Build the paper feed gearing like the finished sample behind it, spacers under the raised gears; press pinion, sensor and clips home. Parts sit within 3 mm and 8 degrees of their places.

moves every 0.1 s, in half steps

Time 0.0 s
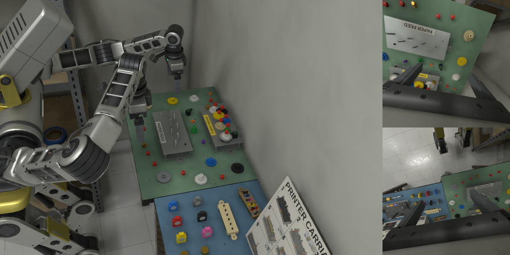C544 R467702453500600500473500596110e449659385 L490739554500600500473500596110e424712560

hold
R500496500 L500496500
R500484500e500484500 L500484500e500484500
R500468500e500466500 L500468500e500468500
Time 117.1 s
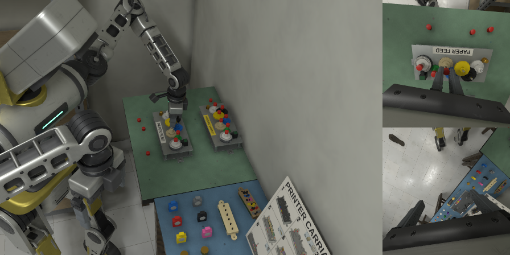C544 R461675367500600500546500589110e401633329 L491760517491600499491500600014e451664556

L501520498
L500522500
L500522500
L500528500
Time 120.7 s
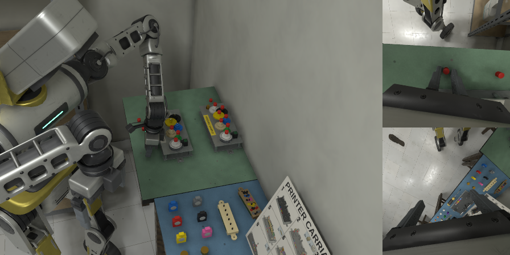C544 R461675367500600500546500589110e401633329 L469780496484599498491500600024e465678550

L500508500
hold
hold
L500500500500500500476
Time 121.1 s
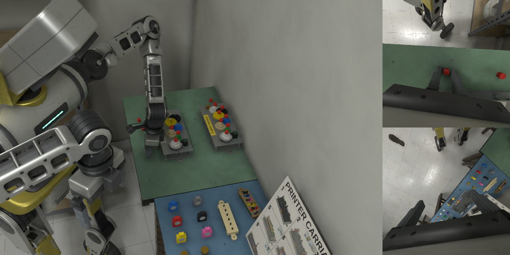C544 R461675367500600500546500589110e401633329 L469781496485599498491500600024e466679550

hold
hold
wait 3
L500472500
L504444502
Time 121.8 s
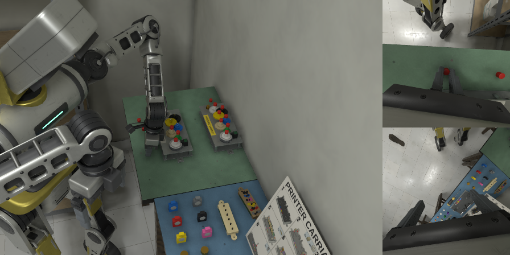C544 R461675367500600500546500589110e401633329 L469779496485599498491500600014e465677550

L511424509
L519420520
L534430536e450456519
L550446549
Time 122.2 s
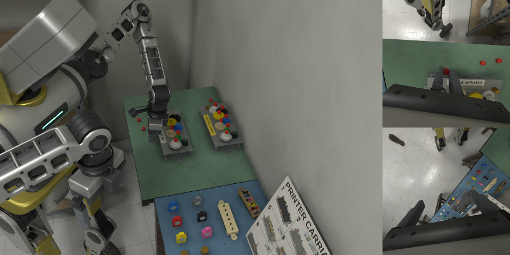C544 R460675367500600500546500589110e401632329 L473762501485599499491500600014e456666554

L561468559
L567486564
L569496565
L566502563
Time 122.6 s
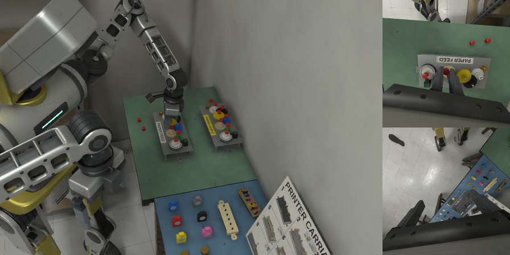C544 R461676367500600500546500589110e401632329 L487758514484599498491501600014e451663556

L553510553
L540512538
L521508521
hold
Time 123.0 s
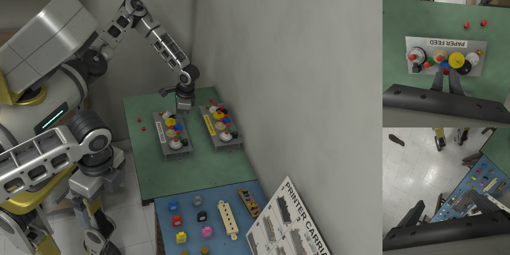C544 R461675367500600500546500589110e401632329 L496760523484599498491500600014e454665555

hold
hold
L500512500
L500522500
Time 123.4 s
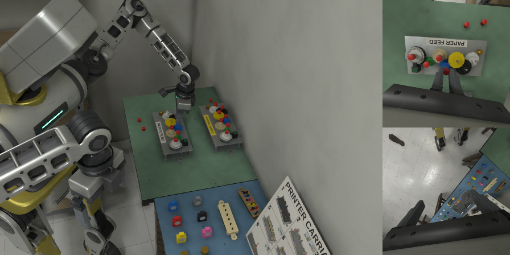C544 R460675367500600500546500589110e401632329 L496761523485599498491500600014e454665555

L500522500
L500520500
L500528500
L500536500
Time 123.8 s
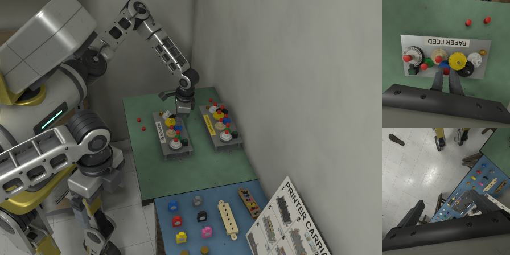C544 R460675367500600500546500589110e401632329 L496765523485599499491500600014e456667554

L500514500
L500498500
L500494500
hold
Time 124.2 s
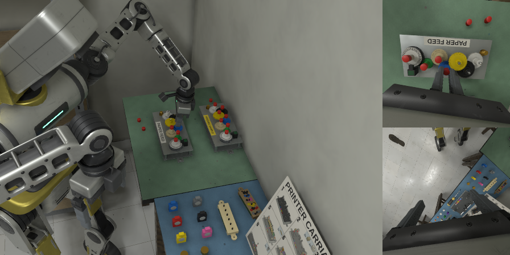C544 R461676367500600500546500589110e401632329 L496765523484599498491500600014e456667554

hold
hold
L500494500502500501510
hold
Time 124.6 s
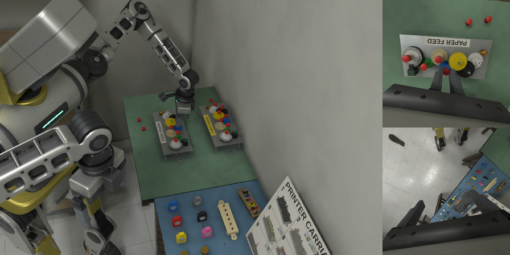C544 R461675367500600500546500589110e401632329 L496765523485599499491500600024e456667554

hold
hold
L498496499
L491470500499504502500
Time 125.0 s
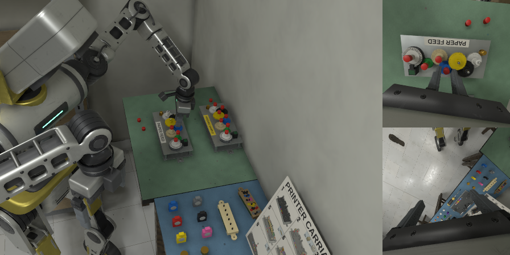C544 R461675367500600500546500589110e401632329 L496763523484599499492499600024e456666554

L478446505499508502500e459478512
L442456511499514502500e447466511
L409480515500520504500e439454509
L394498520499524506500e441452504
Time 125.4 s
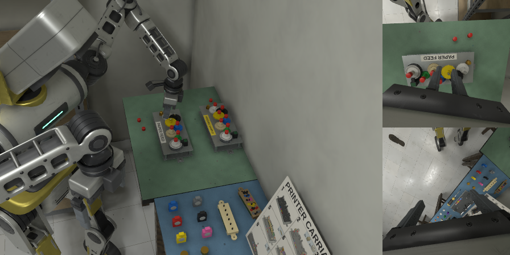C544 R460675367500600500546500589110e401633329 L481755525482598501504500600024e445659557

L394512520499524506500e452458500
L407540516500522504500e481478498
L425564514502522505500
L454570510502520505500
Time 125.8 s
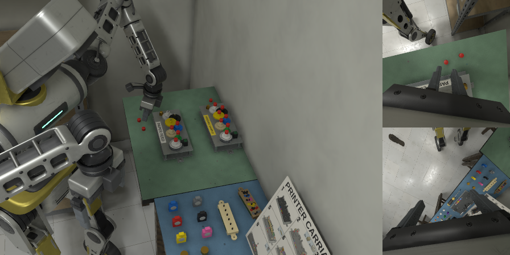C544 R460675367500600500546500589110e401632329 L463765529479598505521500598024e441654556

L480564506500516504500
L495538502
hold
L500500500
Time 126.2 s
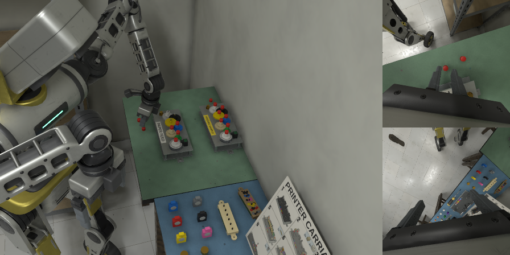C544 R461675367500600500546500589110e401632329 L461772529478597506526500597024e447659556

hold
L500504500
L500520500
L500536500
